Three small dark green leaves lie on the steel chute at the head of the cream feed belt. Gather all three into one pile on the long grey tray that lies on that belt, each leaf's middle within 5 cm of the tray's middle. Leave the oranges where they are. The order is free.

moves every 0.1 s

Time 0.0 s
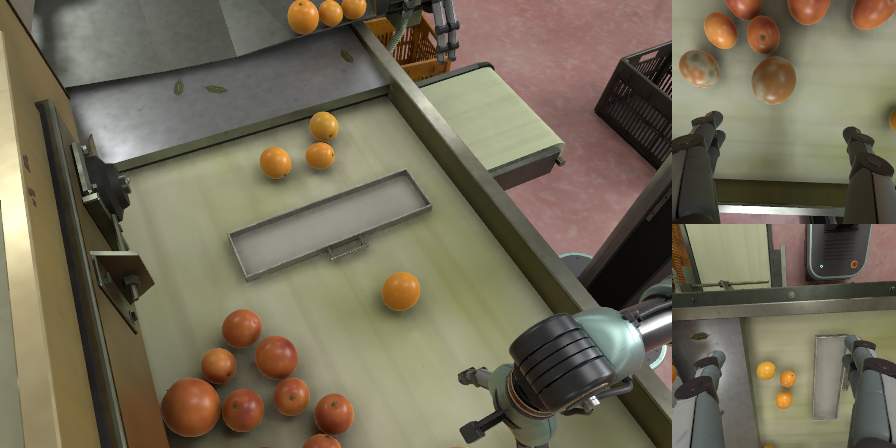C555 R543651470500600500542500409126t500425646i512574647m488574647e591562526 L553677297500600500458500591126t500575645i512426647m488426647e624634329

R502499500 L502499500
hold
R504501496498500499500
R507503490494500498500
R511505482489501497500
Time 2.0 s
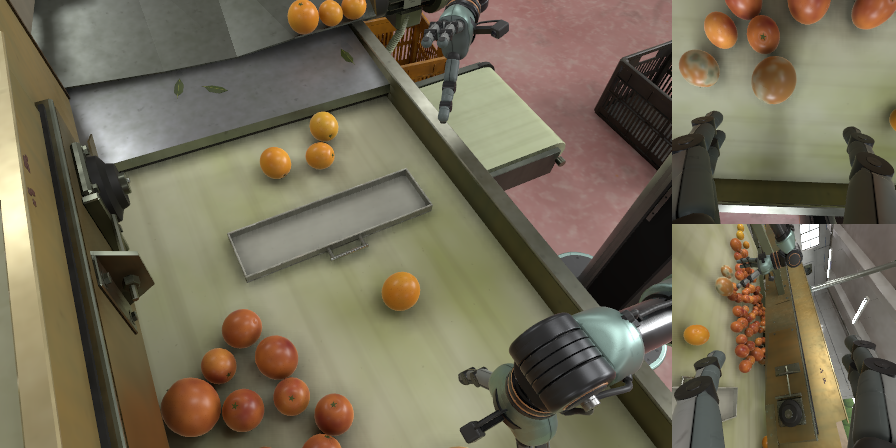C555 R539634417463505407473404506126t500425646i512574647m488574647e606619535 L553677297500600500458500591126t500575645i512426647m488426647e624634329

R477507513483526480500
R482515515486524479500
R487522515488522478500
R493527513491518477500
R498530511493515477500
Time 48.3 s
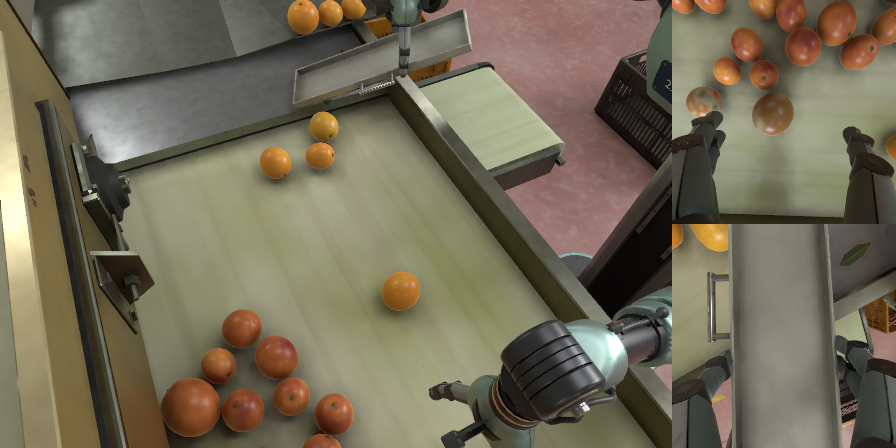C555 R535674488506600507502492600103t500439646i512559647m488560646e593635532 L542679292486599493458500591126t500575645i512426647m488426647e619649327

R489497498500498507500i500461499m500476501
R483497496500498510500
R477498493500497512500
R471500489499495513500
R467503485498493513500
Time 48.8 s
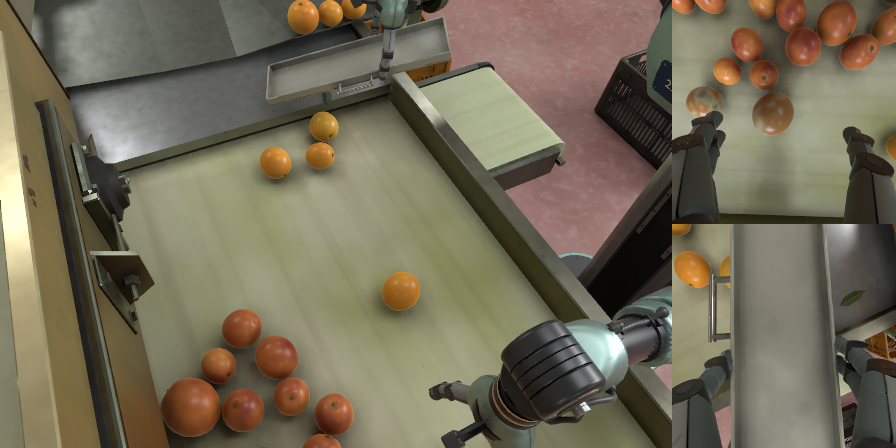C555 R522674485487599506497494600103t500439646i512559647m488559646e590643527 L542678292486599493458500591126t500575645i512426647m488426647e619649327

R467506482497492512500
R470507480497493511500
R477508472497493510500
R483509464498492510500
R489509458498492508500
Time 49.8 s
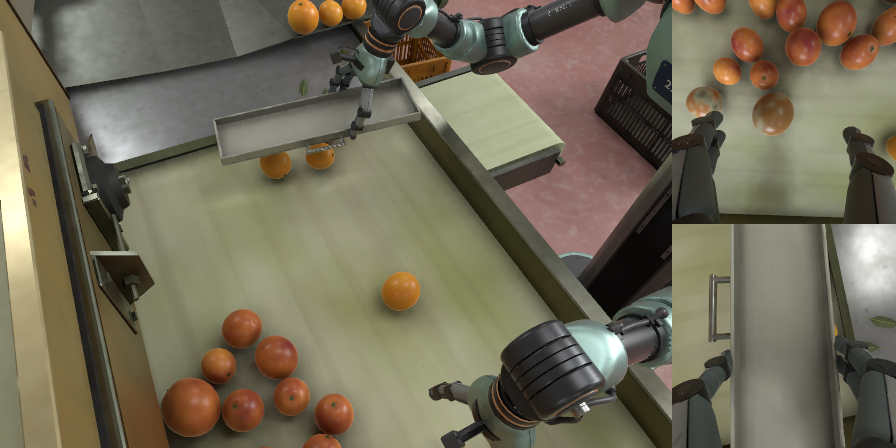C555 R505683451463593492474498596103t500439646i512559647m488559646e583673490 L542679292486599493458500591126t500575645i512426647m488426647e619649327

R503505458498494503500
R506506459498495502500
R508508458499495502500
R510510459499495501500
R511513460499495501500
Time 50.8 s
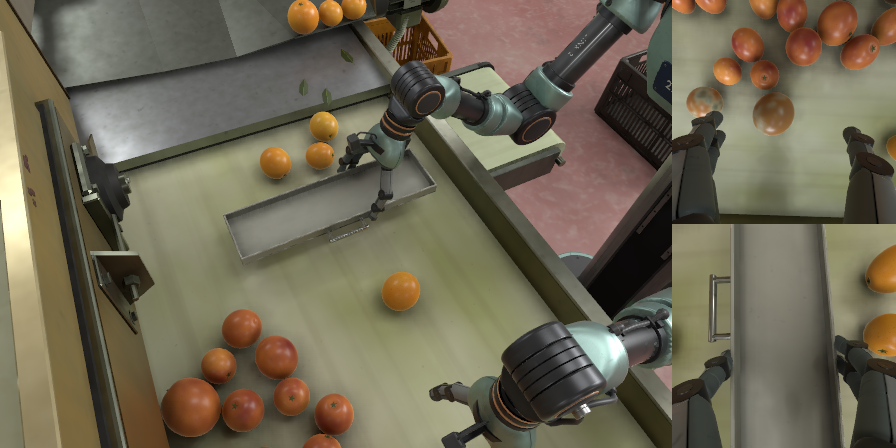C555 R512701413463591484459499591103t500439646i512559647m488559646e596686452 L543679291486599493458500591126t500575645i512426647m488426647e619649327

R504527494500499500500
R502523499500500499500
R500517501500500499500
R500513501500500499500
R501508500500500499500
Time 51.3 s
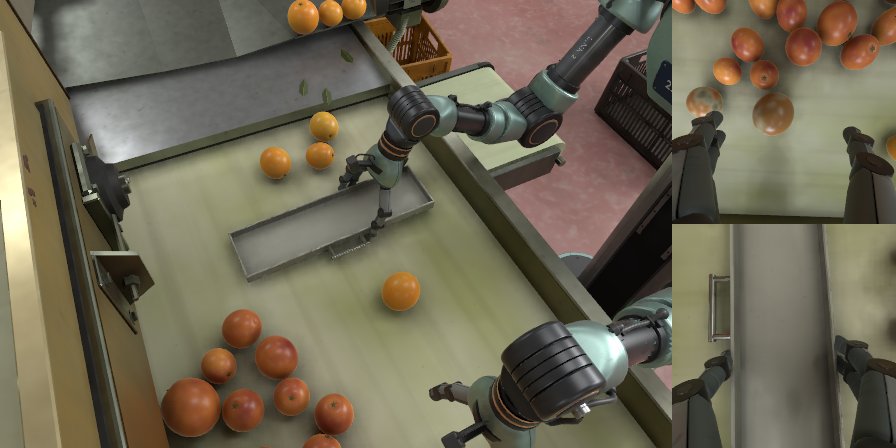C555 R513711412465592484458500591103t500439646i512559647m488559646e600688452 L542679292486599493458500591126t500575645i512426647m488426647e619649327

R501505500
R501502500500500500500
hold
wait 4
R500498501
hold
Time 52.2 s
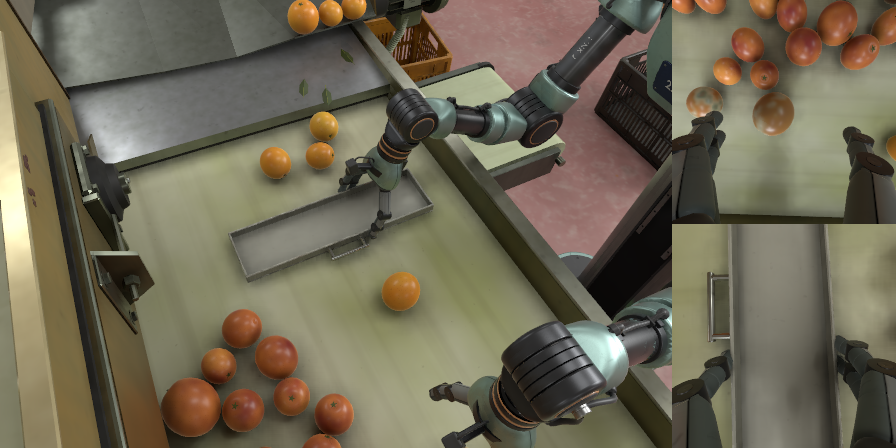C555 R513713412465592484458500591103t500439646i512559647m488559646e600688452 L543679292486599493458500591126t500575645i512426647m488426647e619649327

hold
R501499500
hold
R501499499500500499500t500519501i500480501m500488501
R502499499t500499500i500500501m500500501
R502494499500500499500t500499500i500502500m500502500
R502485500t500498500i500503500m500503500
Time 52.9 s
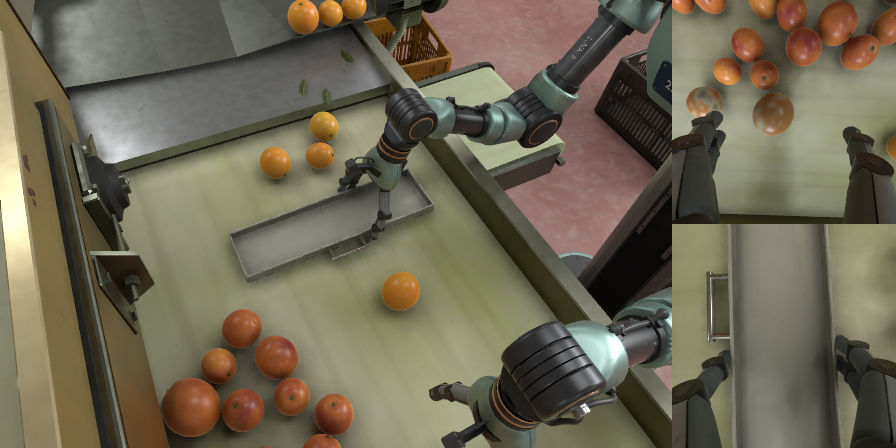C555 R513711412466593485458500591108t500436646i512561647m488562646e600688452 L542679292486599493458500591126t500575645i512426647m488426647e619649327

R501475500t500497500i500503500m500503500
R501470500t500493500i500508500m500508500
R501475500t500490500i500511500m500511500
Rm500509500
R501496501
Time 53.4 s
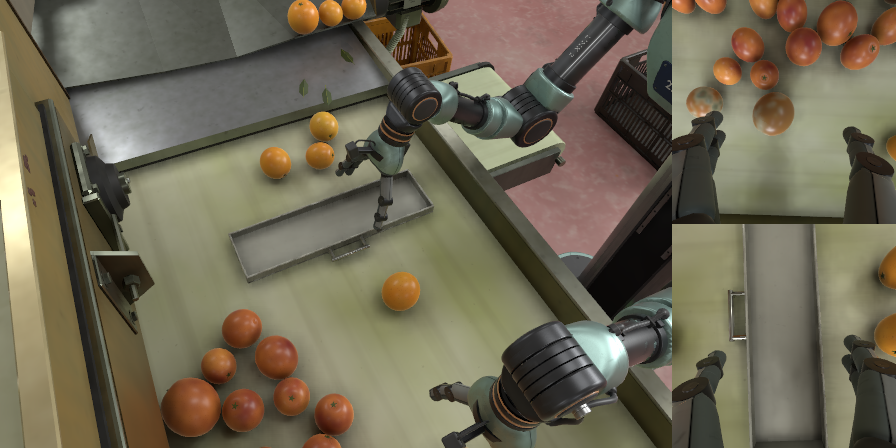C555 R513701411466593484458500591126t500425645i512574647m488574646e596685450 L543679292486599493458500591126t500575645i512426647m488426647e619649327

Ri500501500
hold
hold
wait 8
R500486500t500508500i500492500m500490501
R500474500501499500500t500512500i500488500m500487501
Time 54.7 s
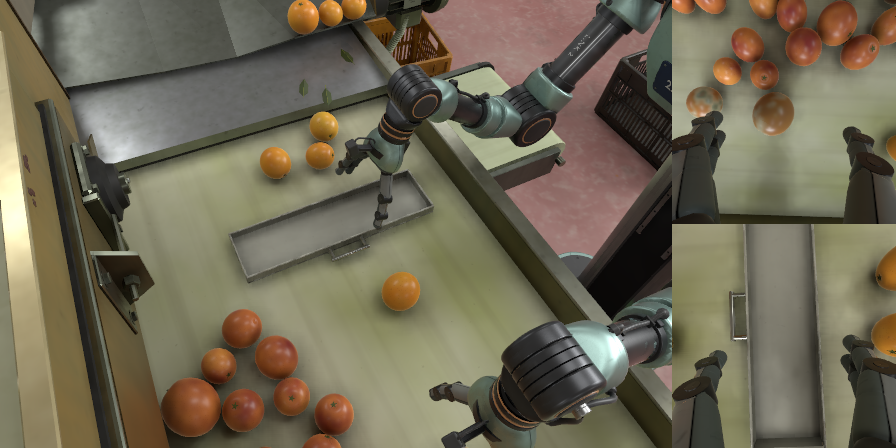C555 R513698411466593484458500591122t500429646i512569647m488569647e595685450 L543679292486599493458500591126t500575645i512426647m488426647e619649327

R498469504502497500500t500511500m500488500
R496476509504494499500t500509499i500490499m500490499
R494483514506491499500t500507499i500490499m500490499
R492490517507489499500t500506500i500489500m500489500
R492497520507488499500t500506500i500488500m500488500
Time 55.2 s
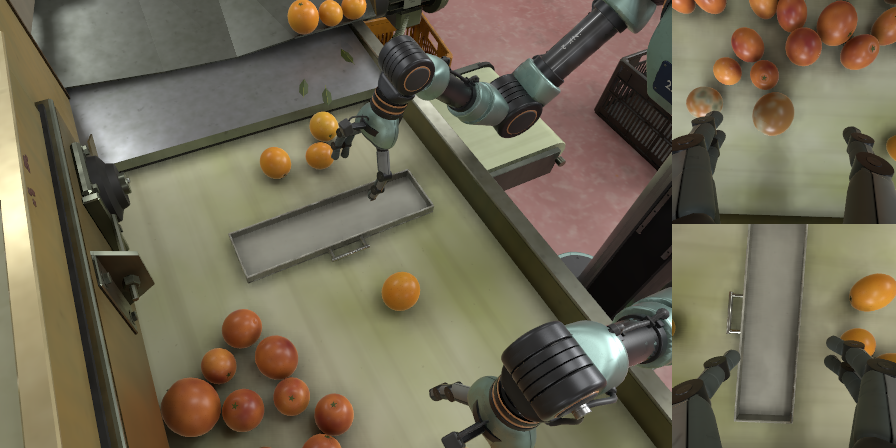C555 R509689417470595488445493583092t500443645i512552647m488551646e587680451 L542679292486599493458500591126t500575645i512426647m488426647e619649327

R491502521507487499500t500507500i500488497m500487495
R491505522508487499500t500508500i500488493m500488491
R491506523508487498500t500508500i500487487m500486485
R491506523507487498500t500508498i500488487m500489489
R491506525507487498500t500509494i500489491m500489493
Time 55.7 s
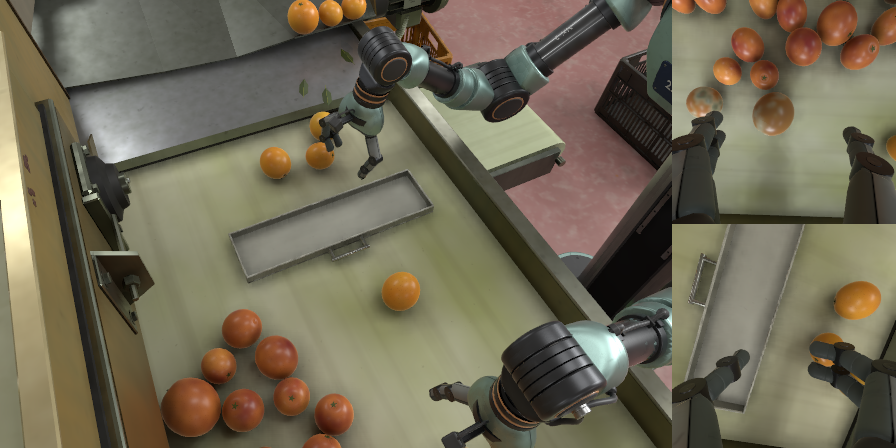C555 R504692429475597495427485567059t500455645i512532633m488531632e582677459 L542679292486599493458500591126t500575645i512426647m488426647e619649327

R492505526507487498500t500509491i500492496m500497498
R492505527506487497500t500511487i500498499m500496499
R492504528506486497500t500511489i500497499
R492504529506486497500t500509493
R493504530506486497500t500506498i500499500
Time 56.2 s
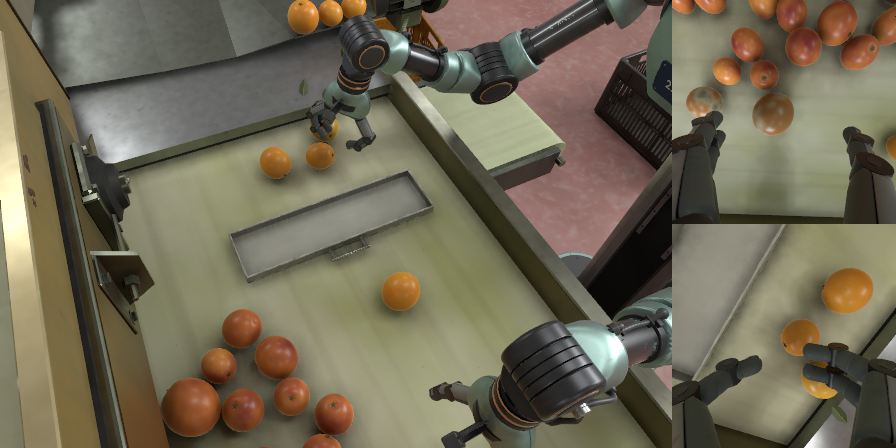C555 R500695444481598500412483545038t500471630i512526631m488526631e578674468 L542679292486599493458500591126t500575645i512426647m488426647e619649327

R493503531506487497500t500499503i500495498m500495498
R494502532505486496500t500494503i500499500m500499500
R494501533505486496500t500504499i500499500m500499500
R495500534504486496500t500504498i500502501m500502501
R496500535504486496500
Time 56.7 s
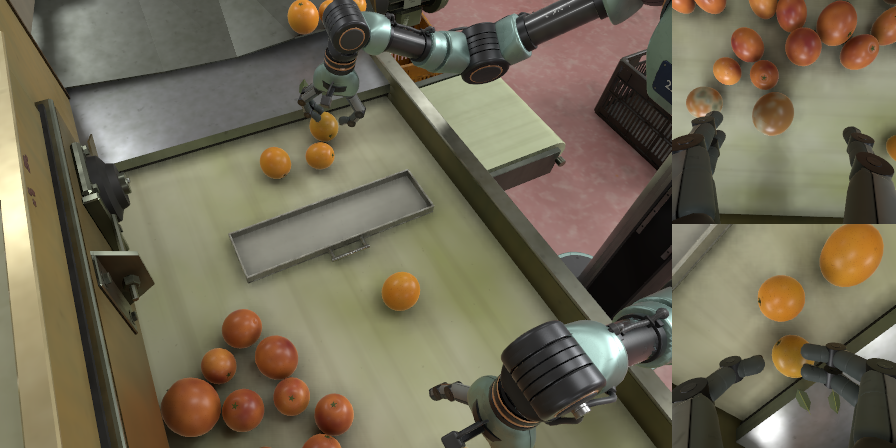C555 R497697461487599504403487521034t500473630i512524630m488524631e575669478 L542679292486599493458500591126t500575645i512426647m488426647e619649327

R497499537504486496500
R497498538503486495500
R498497539503486495500
R499497538502486496500
R500498536502487496500
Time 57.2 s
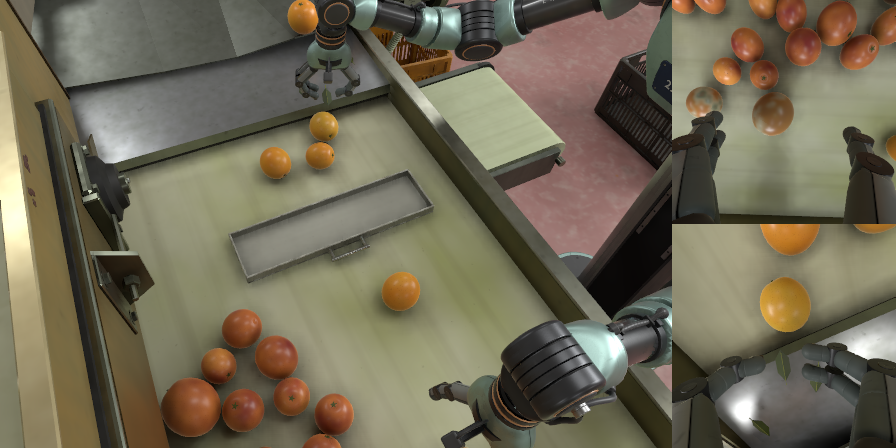C555 R495697478494600507400494498035t500473630i512525631m488525631e574663489 L542679292486599493458500591126t500575645i512426647m488426647e619649327

R500500534501488496500
R501505526501491497500
R501509519501494499500
R502508509500497499500
R502502503500499500500
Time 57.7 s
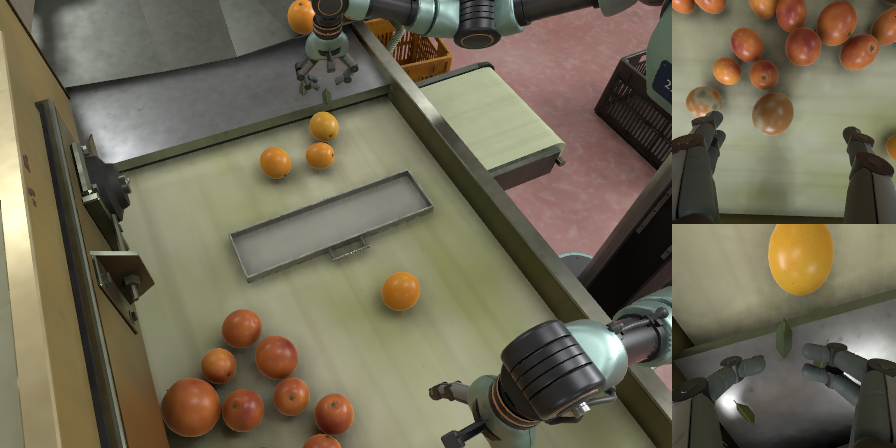C555 R495700491498600507401499483035t500473630i512525631m488525631e574660494 L542678292486599493458500591126t500575645i512426647m488426647e619649327

hold
hold
hold
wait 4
R502507497500503500500
R503515495500506501500
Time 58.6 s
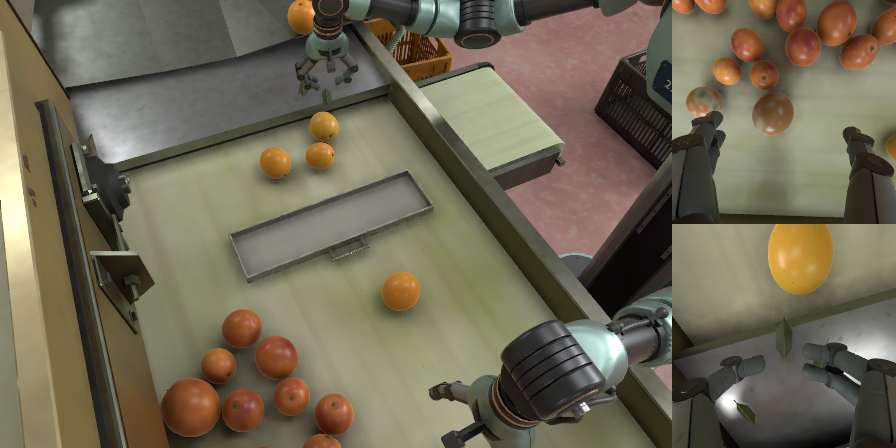C555 R495701490497600507401499485035t500473630i512525631m488525631e574661494 L542678292486599493458500591126t500575645i512426647m488426647e619649327

R503518495500505501500
R502514497500503501500
R502509499
R502505500
R501502500
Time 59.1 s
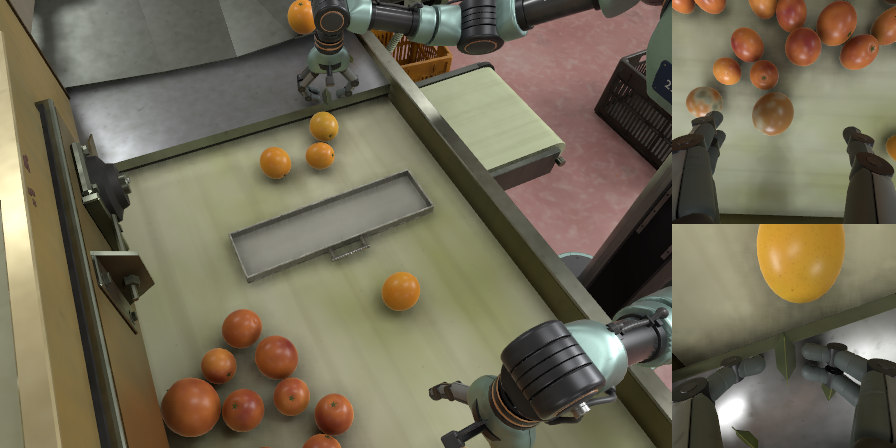C555 R496708489497600507401498490035t500473630i512525631m488525631e576663493 L542679292486599493458500591126t500575645i512426647m488426647e619649327

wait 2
Rt500501500
hold
R502501500499500500500t500501499
hold
R502502500
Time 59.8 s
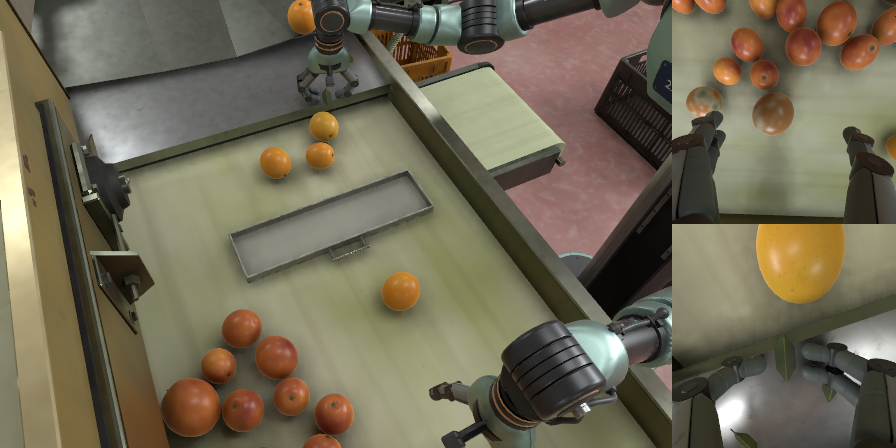C555 R496708489497600506401497490034t500474629i512525630m488525630e576663494 L543679292486599493458500591126t500575645i512426647m488426647e619649327

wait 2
R502502500t500503501i500496501m500496501
R502503500t500504501
Ri500495500m500495500
Rt500503500i500495500m500495500
R501503501i500495500m500495500
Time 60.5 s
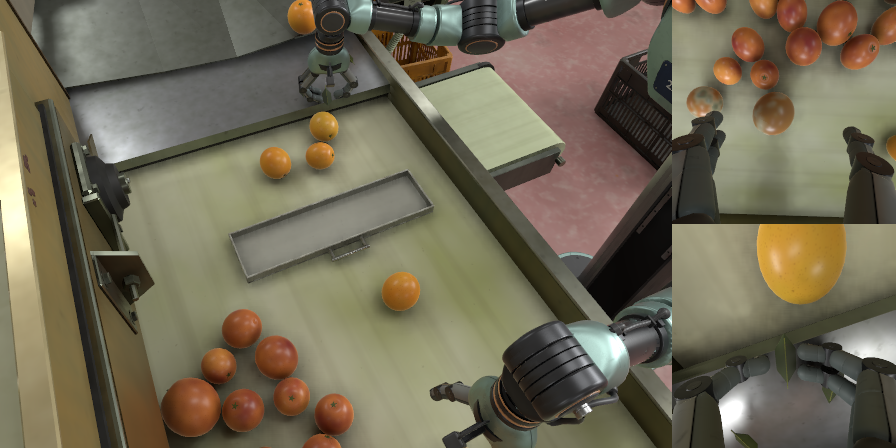C555 R496708489497600506401497490025t500478629i512520630m488520630e576663493 L543678292486599493458500591126t500575645i512426647m488426647e619649327

Rt500502501i500496501
Rt500503501i500496501m500496501
Rt500503501i500496501m500496501
Rt500503500i500495500m500496500
Rt500504500i500495500m500495500
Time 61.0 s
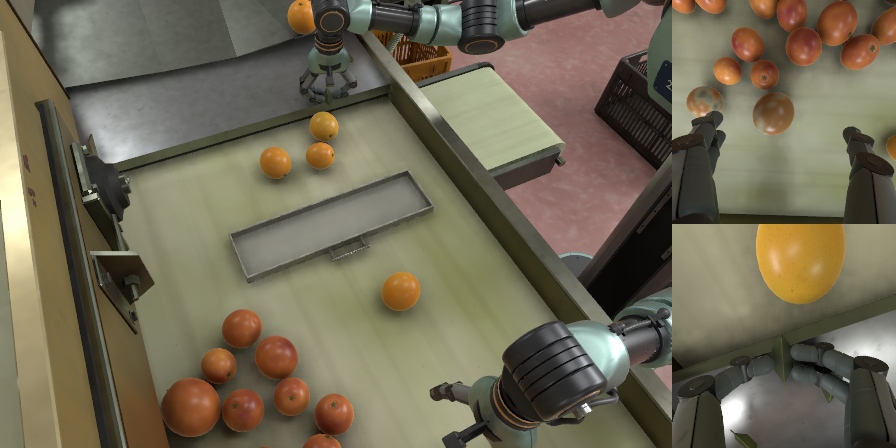C555 R495708489497600506401497490015t500482629i512514630m488514630e576663493 L543678292486599493458500591126t500575645i512426647m488426647e619649327

Rt500499500i500500501m500500501
Rt500501499i500499499m500499499
Rt500504498i500497498m500497498
Rt500506497i500496498m500496498
hold
Rt500506498i500495499
Rm500495499
hold
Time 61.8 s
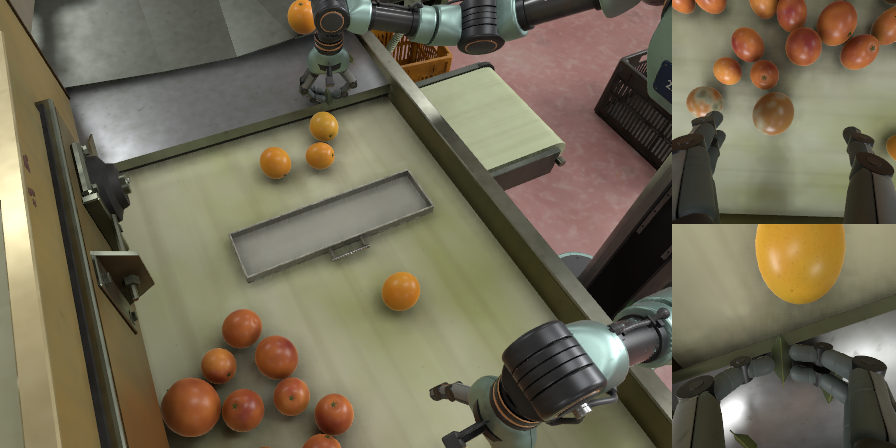C555 R495708489497600506401497490014t500482629i512513630m488513630e576663493 L543678292486599493458500591126t500575645i512426647m488426647e619649327

hold
R501499500
R502497500
R502495500
R502490500
R500476500t500507497i500494497m500494497
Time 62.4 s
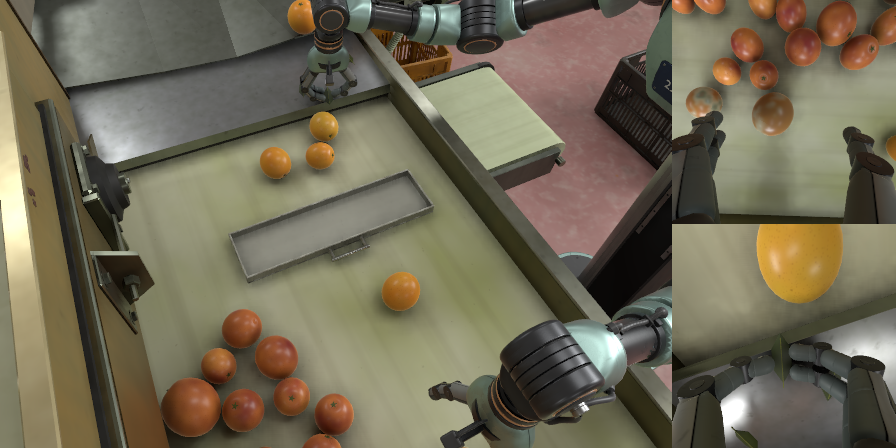C555 R495707489497600506401498490014t500482629i512513631m488513631e575663494 L542678292486599493458500591126t500575645i512426647m488426647e619649327

R498464498500500501500
R499459491499499503500
R502462482498499504500
R506472468497498505500t500503500i500497500m500497500
R510485458496497505500t500502503i500498503m500498503
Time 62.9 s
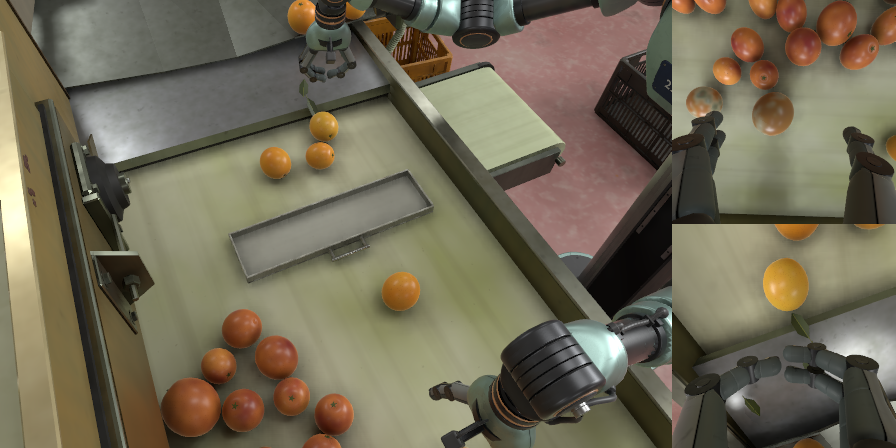C555 R495689482492600504401492488001t500489627i512507628m488507628e573660493 L542678292486599493458500591126t500575645i512426647m488426647e619649327

R508495467497497503500t500502503
R504498487t500503502i500498502m500498502
Rt500504500i500498500m500498500
Rt500501499i500498499m500498499
R502499500t500503498i500496498m500496498
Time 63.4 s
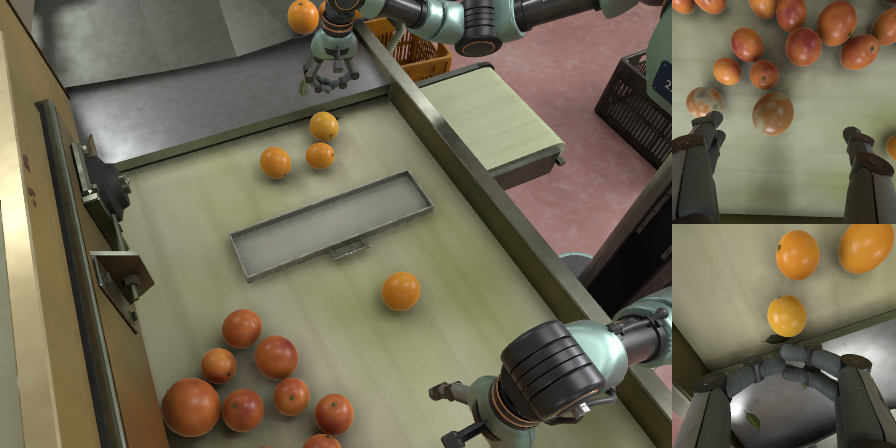C555 R497689474489599501402489486000t500493629i512505631m488505631e574662491 L542678292486599493458500591126t500575645i512426647m488426647e619649327

R497500503500501500500
R482505516501504500500t500496500i500504500m500505500
R470510530501507499500t500486501i500515501m500515501
R468515536502508498500t500481503i500520501m500520501
R474517536502507497500t500484502i500518500m500517500
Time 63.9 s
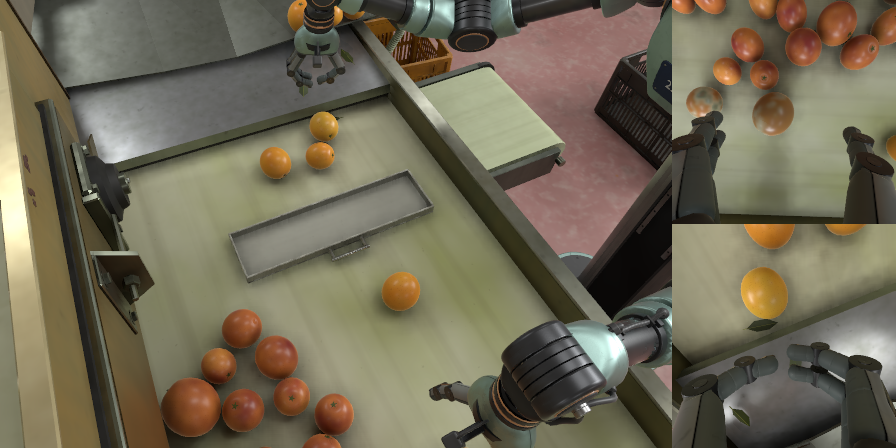C555 R487693484492600503401492494015t500482630i512514631m488515631e569656488 L542679292486599493458500591126t500575645i512426647m488426647e619649327

R483518534503505496500i500511500
R491515528503503496500m500505500
R498509515t500499500
R501502505t500500499
hold
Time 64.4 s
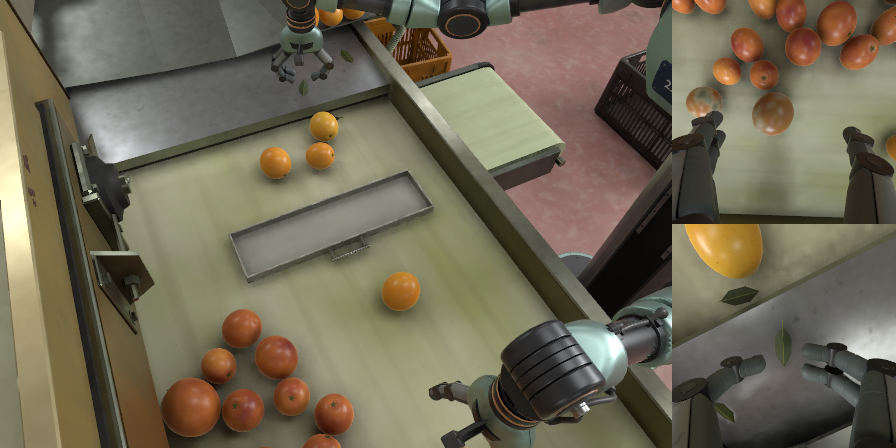C555 R482700495497600506400497499035t500473630i512525631m488525630e563646484 L542679292486599493458500591126t500575645i512426647m488426647e619649327

hold
R502506499501502500500
R503514500501503500500
R503516500501503500500
R502513500
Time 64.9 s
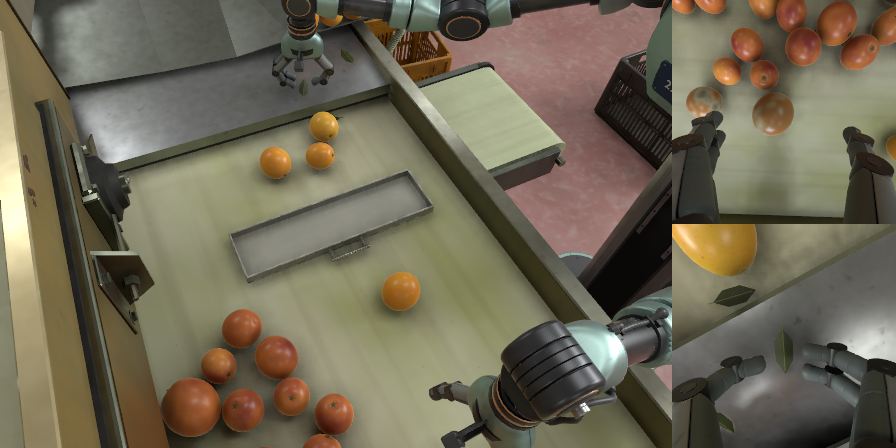C555 R482704496498600507400497502034t500473630i512525631m488525631e563647484 L542679292486599493458500591126t500575645i512426647m488426647e619649327

R502509499
R502504500
R503501500
hold
hold
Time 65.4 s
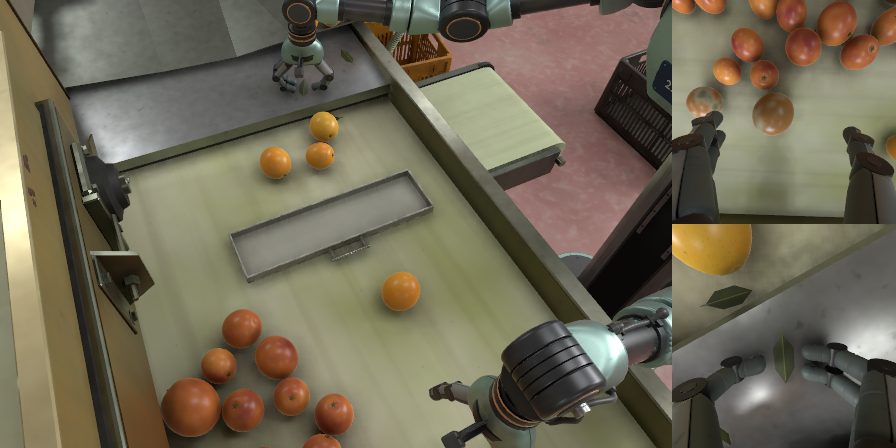C555 R482707496497600508400497502034t500473630i512525630m488525631e563647483 L542678292486599493458500591126t500575645i512426647m488426647e619649327

R502499500
hold
hold
hold
R502500500499500501500
R502501500
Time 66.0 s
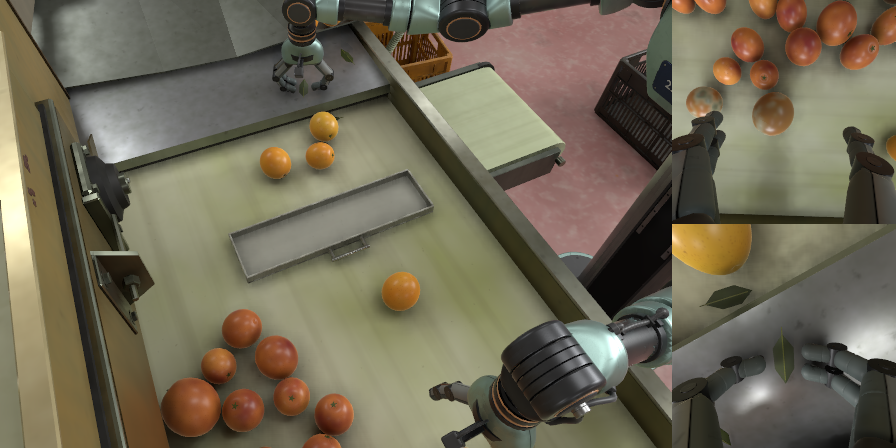C555 R482707496497600507400497502034t500473629i512525630m488525630e563647483 L542679292486599493458500591126t500575645i512426647m488426647e619649327

hold
R503502500
hold
R502503500t500504500i500496500m500496500
Rt500505500i500495500
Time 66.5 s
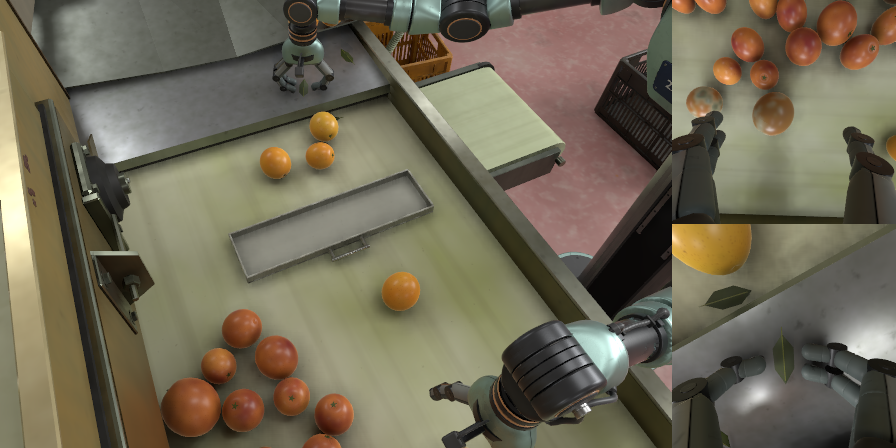C555 R481707496496600507400496502033t500474629i512525630m488524630e563647484 L543678292486599493458500591126t500575645i512426647m488426647e619649327

Rm500495500
Ri500496501m500496501
Rt500502501i500496501m500496501
R503503500t500502501i500496501m500496501
Rt500503500i500495500m500495500
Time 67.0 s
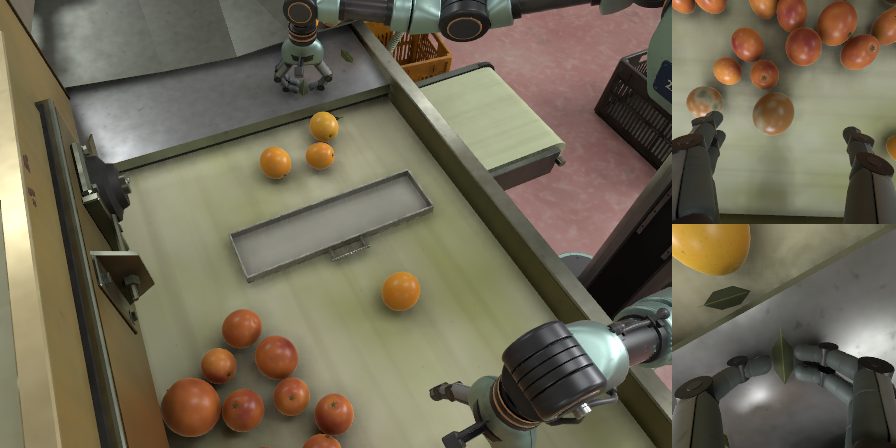C555 R481707496496600507400496502021t500480629i512517630m488517630e563647483 L543678292486599493458500591126t500575645i512426647m488426647e619649327

Rt500503500i500495500m500495500
Rt500503500i500495500m500495500
Rt500503501i500496501m500496501
Rt500499500i500500501m500500501
Rt500502499i500499499m500499499
Rt500504498i500497498m500497498
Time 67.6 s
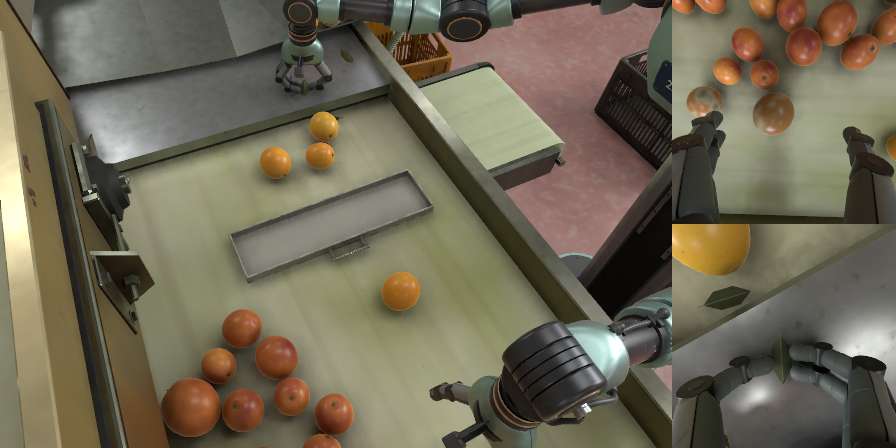C555 R481707495496600507400496502015t500481629i512513630m488513630e563647483 L543679292486599493458500591126t500575645i512426647m488426647e619649327

Rt500505498
Rt500506498i500495498m500495498
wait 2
R502498500
R503497500
R503494500
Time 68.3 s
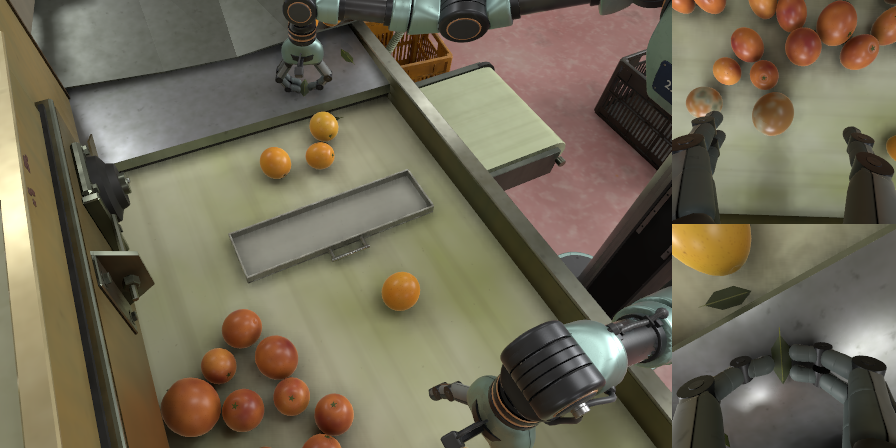C555 R481707495497600507400497502014t500482629i512513630m488513630e563647484 L542679292486599493458500591126t500575645i512426647m488426647e619649327

R503489500
R502476499
R502464498t500507497
R504458498499501501500
R507460498498501503500
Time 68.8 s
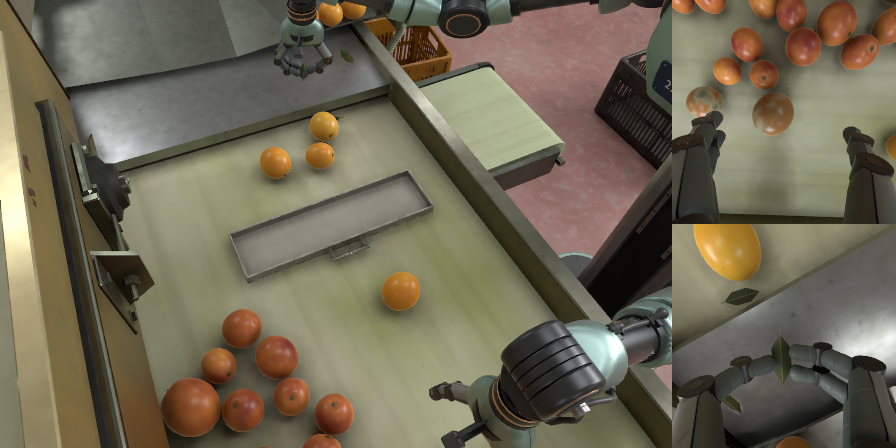C555 R482693495496600506400495503014t500482630i512513630m488513630e563646486 L542679292486599493458500591126t500575645i512426647m488426647e619649327

R514469496498500505500
R522481490498499505500
R530492483498496504500
R536498475497493503500
R537505466497492500500
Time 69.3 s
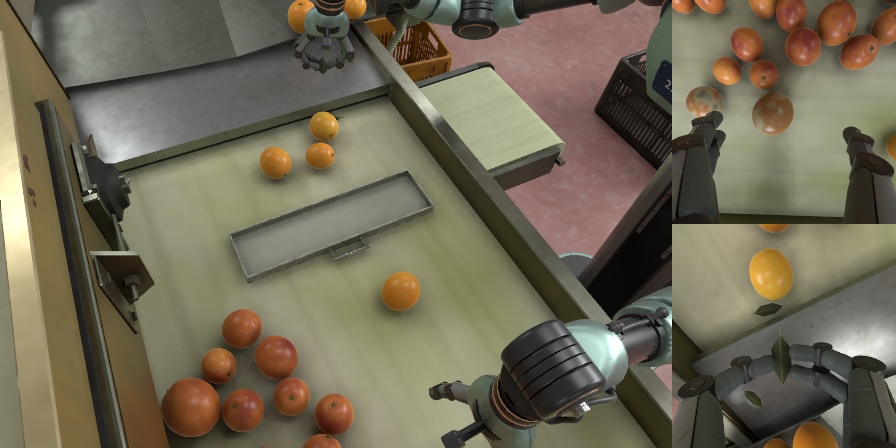C555 R495686487488599502401488496014t500482630i512513630m488513630e573657498 L542678292486599493458500591126t500575645i512426647m488426647e619649327

R534510458497492498500
R519515452496493497500
R503518450495495497500
R492517449496496497500
R489515447497496497500
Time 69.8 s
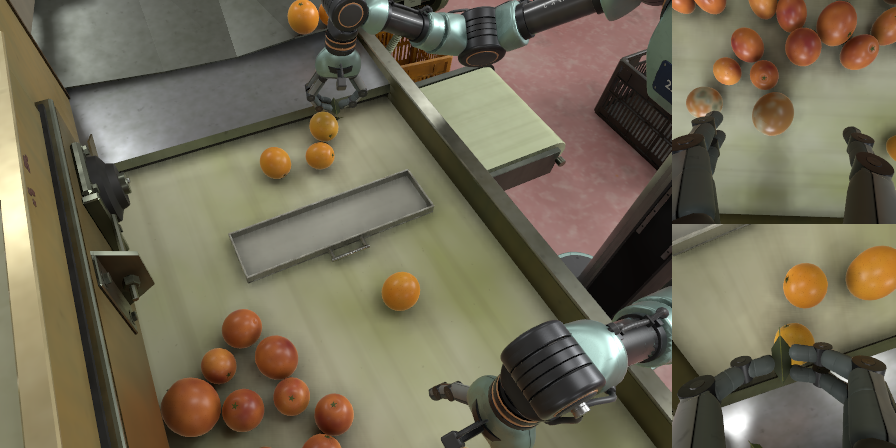C555 R499695462493600495401492487014t500482630i512513630m488513630e575666487 L542679292486599493458500591126t500575645i512426647m488426647e619649327

R490510445498495497500
R493507445499494498500
R497504444500493498500
R499501443501492498500
R502497443502491498500
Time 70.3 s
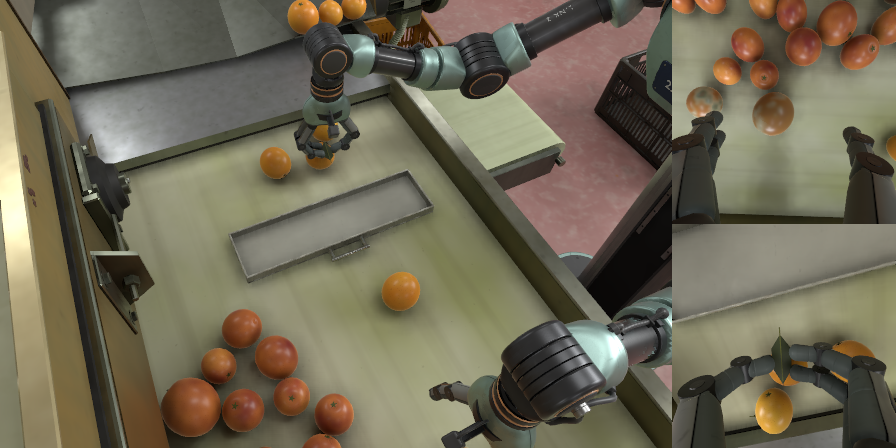C555 R495698434498600494403497475014t500482630i512513630m488513630e570664461 L542679292486599493458500591126t500575645i512426647m488426647e619649327

R505496444503490498500
R508495445503490499500t500507495i500495499m500495499
R509497449503490500500
R509507457503491500500
R508520470502494500500
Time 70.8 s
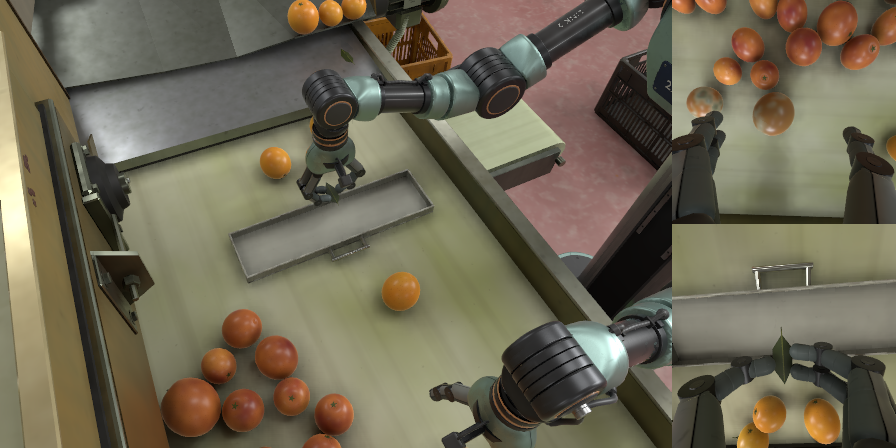C555 R499699408501600500409501459013t500483628i512513631m488513631e570656440 L543679291486599493458500591126t500575645i512426647m488426647e619649327

R505531485501497500500
R503534495t500504500i500495498m500495498
R502522501
R502509502t500501504i500497501m500497501
R501499501t500502503i500497502m500497502
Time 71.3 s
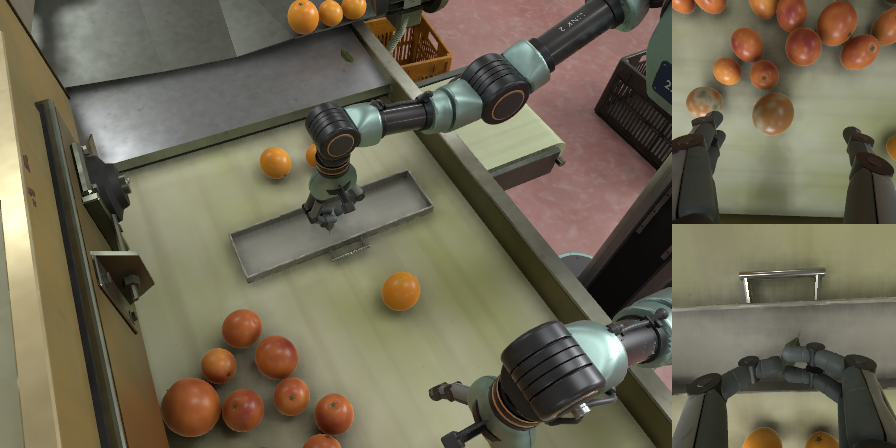C555 R499711405501600500409501458000t500490628i512506629m488506630e572657438 L542679292486599493458500591126t500575645i512426647m488426647e619649327

hold
Rt500499501i500504501m500504501
R501483500t500490501i500513500m500513500
R499462500t500484502i500518500m500518500
R497449507t500487501
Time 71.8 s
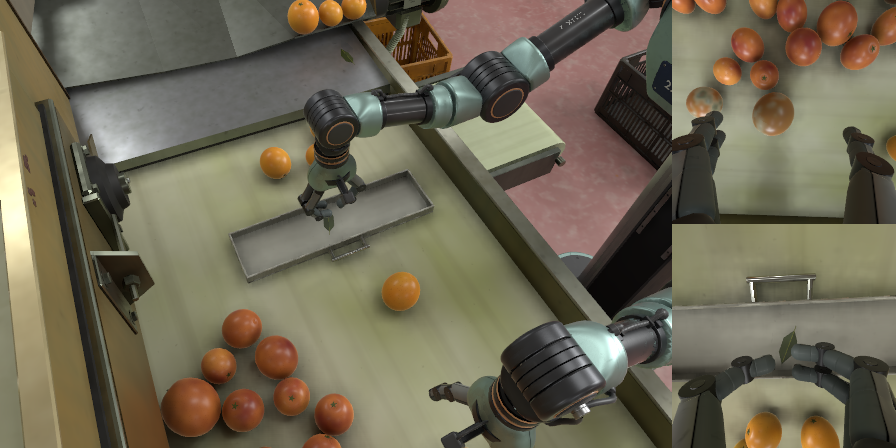C555 R499701405501600500409501458021t500480631i512518631m488518631e571656438 L542679292486599493458500591126t500575645i512426647m488426647e619649327

R496452519499501500500
R494469535498502499500
R492487549498502498500t500499499
R492504556498501498500t500500499
R493509558498501499500
